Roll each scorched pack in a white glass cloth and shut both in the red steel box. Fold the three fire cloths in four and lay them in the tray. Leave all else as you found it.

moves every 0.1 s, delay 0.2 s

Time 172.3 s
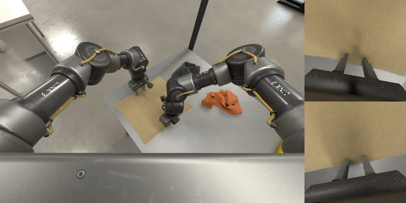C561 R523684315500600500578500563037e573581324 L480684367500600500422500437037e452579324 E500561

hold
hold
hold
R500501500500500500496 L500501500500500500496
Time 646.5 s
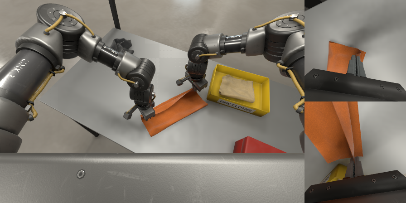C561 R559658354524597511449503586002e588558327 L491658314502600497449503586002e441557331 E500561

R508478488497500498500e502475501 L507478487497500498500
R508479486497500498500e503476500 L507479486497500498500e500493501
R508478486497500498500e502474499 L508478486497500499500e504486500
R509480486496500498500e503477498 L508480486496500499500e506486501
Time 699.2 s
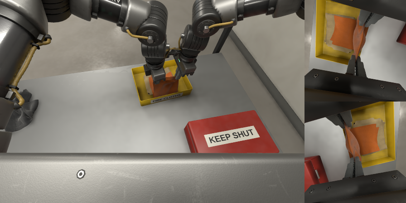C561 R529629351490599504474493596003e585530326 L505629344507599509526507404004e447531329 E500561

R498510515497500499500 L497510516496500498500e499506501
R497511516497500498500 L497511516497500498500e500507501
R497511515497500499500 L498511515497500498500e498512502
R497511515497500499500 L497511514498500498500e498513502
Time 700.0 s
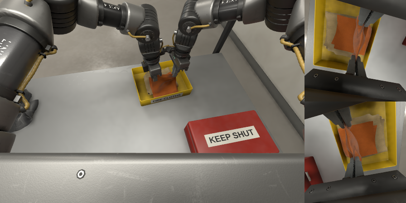C561 R527637362492600496474502596003e575536329 L503637355512599501526498404004e446538330 E500561

R497512514 L497513514499500498500
R497513513499500500500 L497513513499500498500
R498512513499500500500 L497513513
R498513513e484519501 L498512513500500499500
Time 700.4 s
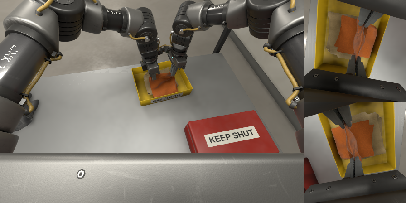C561 R526643368493600494474504596003e566543330 L502643361514599499526495404004e447545330 E500561

R497512513 L498512513
R497513512 L497512512
R497512512 L497512511501500499500
R497512510 L497512510
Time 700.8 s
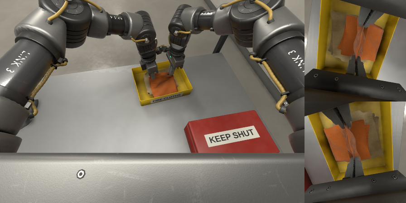C561 R525647372493599492474505596003e561548330 L501647366515599499526495404004e448548330 E500561

R497511510 L497510510
R498511509 L497510509500500499500
R498510508e481519497 L498510508
R498509507 L498509508500499499500
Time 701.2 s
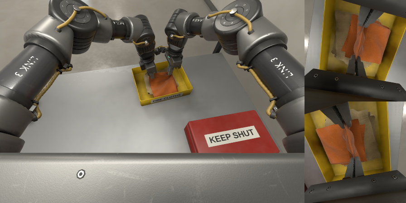C561 R524652377493599493474505596003e553556329 L500652370517599499526495404004e451554330 E500561

R498508506 L498508506
R499506504 L498506504501500499500
R499504503 L499504503
R500502501
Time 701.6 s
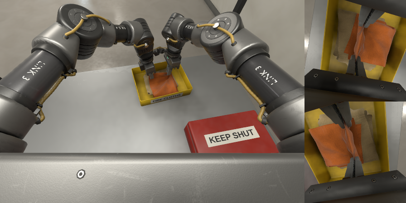C561 R523656380493599493474505596003e547562328 L499656373518598499526495404004e452557329 E500561

hold
hold
hold
R500499502501500500500 L499500501501500500490
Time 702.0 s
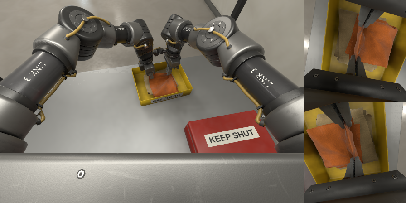C561 R523656380493599493474505596003e546563327 L499656374518598500526495404004e452558329 E500561

R499499504503500500500 L499499504503500501500
R498499507506500501500 L498499507506500502500
R498499510509500501510 L497498509508500502510
R497499510509500502504 L497499510508500502503
R498500509508500501505 L498499509508500502507
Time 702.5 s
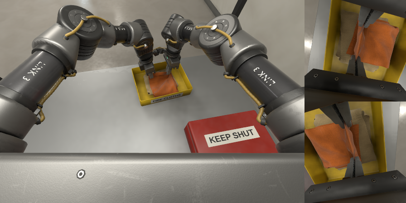C561 R523656381493600497474501596003e548562328 L499656375517599504526499403003e452557329 E500561

R498501507506500501500 L498501508506500502500
R497501506504500501514 L498501506504500501510
R498501505503500501500 L498502505503500501500
R499501505503500501508 L498501505503500501508
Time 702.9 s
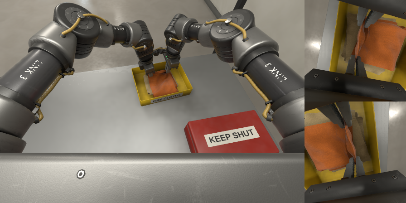C561 R522656385491599508474490596017e554560329 L497656379514598514526510404017e451557329 E500561

R499500506503500501500 L498500505503500501500
R500498506503500501505 L497498506504500501505
R500496505504500501500 L497496505504500501500
R501493504504500501500 L497493503504500501500
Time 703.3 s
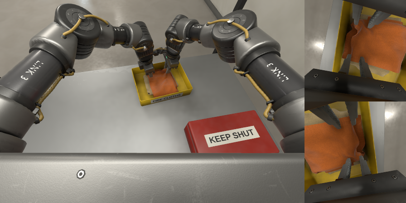C561 R521657387490599511474486596026e555560329 L497657381513598518526514404026e451557329 E500561

R501486503504500501500 L497486501504500501500
R503478503504500501500 L497479500504500501500
R503473500505500502500 L495473498504500501500
R505469497505500502500 L493469495505500501500
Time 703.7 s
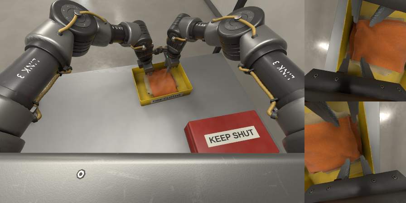C561 R522653389488598517474480595031e561556330 L496653382511596524525520405031e447552330 E500561

R506466490505500502500 L491466487505500502500
R507462485505500503500 L489463479505500502500
R508462478506500503500 L487462472506500502500
R508464475505500502500 L486464469506500501500
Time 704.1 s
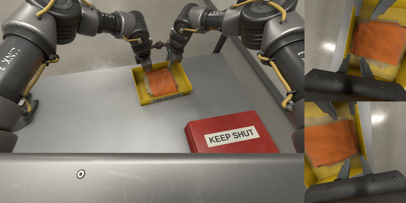C561 R524640387486596524475473593031e574546330 L493640379510595530525527407031e439541331 E500561

R508469473503499501500e529473492 L486469467503500501500
R508474473501499501500 L485474466
R508479471 L485479465499499502500e487475494
R508482470498500500500 L485482463498499502500e489477494
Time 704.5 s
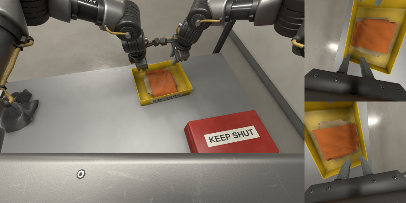C561 R527627378483594530475466591031e587536327 L487627367508593537525534409031e429529329 E500561

R509484468 L485484461497499502500e490479494
R509487468498500499500 L485487462e489483494
R506491474498500499500 L488492469498500501500
R504495483 L492496479498500501500
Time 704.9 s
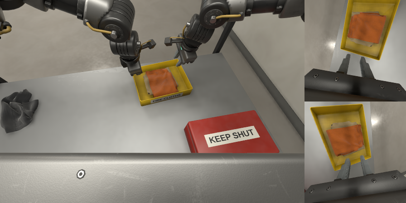C561 R530620366483594529475467591031e594530324 L481620352506593535525532409031e425521327 E500561

R502498492 L497498490
L499500497
hold
hold
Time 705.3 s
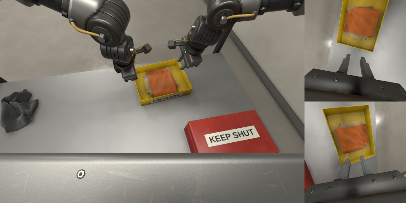C561 R532618359484595528475469592031e597528323 L479617345505594534525531408031e424519326 E500561

hold
L493500497
L483500494499499500500
L468500489498499501500
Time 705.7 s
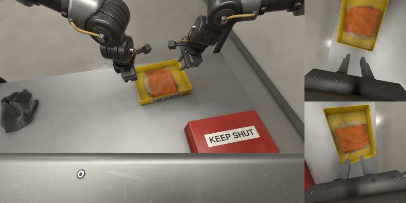C561 R532618359484595528475469592031e596528323 L478618345505594533525531408031e424519326 E500561

L455501484497498501500
L447502481497498501500e452499488
L443502480497498501500e448497483
L443502480497499501500
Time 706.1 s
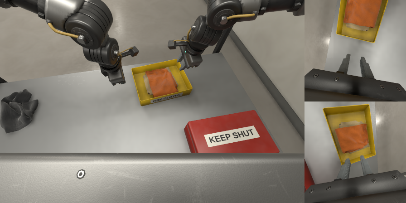C561 R532618359484595528475469592031e596528323 L462618339504595530526528408031e409519323 E500561

L445503480497499501500
L445504481497498502500
L445504482496498502500
L446504482496498501500
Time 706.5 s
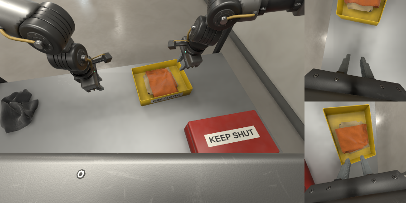C561 R532618359484595528475469592031e596528323 L440619332502596527528525407031e387520314 E500561

L447505482497498501500e446518461
L447506483497498502500
L447506484497498502500
L448505485497498502500
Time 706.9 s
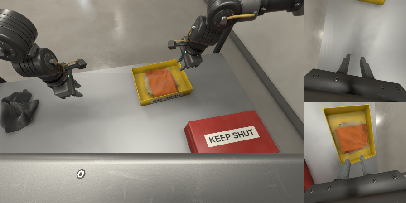C561 R532618360484595528475469592031e596528323 L419621325500597522530521407031e366526299 E500561

L449505485497498502500
L449506485497499501500
L449507485497500501500
L448508486497500501500
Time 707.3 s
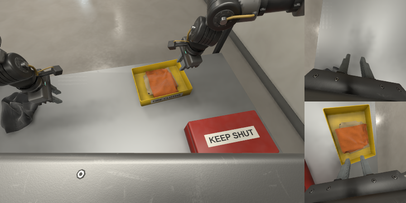C561 R532618359484595528475469592031e596529323 L401623320497598519531519407031e354531285 E500561

L446509486497501501500
L446511486497501500500
L445512485497502500500
L445513485497502500500
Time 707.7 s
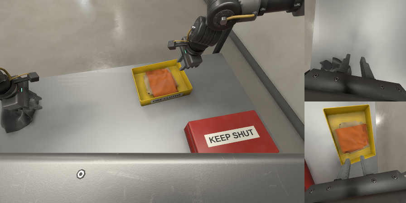C561 R532618359484595528475469592031e596529323 L378627314497599514530514406031e343542260 E500561

L444515485497502500500
L446516486
L449516488498501501500
L452517489497502501500
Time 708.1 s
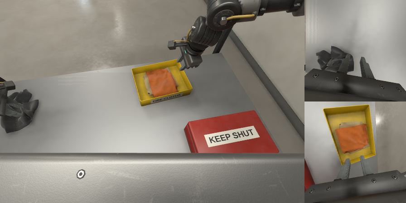C561 R532618360484595528475469592031e596529323 L356633308499599510528510405031e340549246 E500561

L455517489497502501500
L460518491497502500500
L465518492
L472517494498501500500
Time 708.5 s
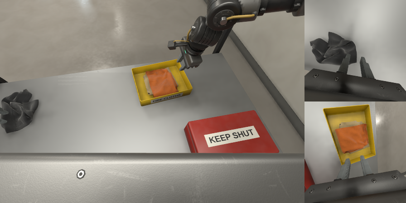C561 R532618359484595528475469592031e596529323 L338640304499600506526506404031e340551243 E500561

L477517494498501501500
L481517496
L484518497
L486519497
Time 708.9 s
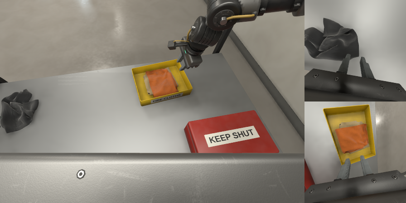C561 R532618359484595528475469592031e596529323 L328647302499600504524504403031e340550246 E500561

L489519498
L491519498e502506509
L493518499e502507508
L496514499e502505505
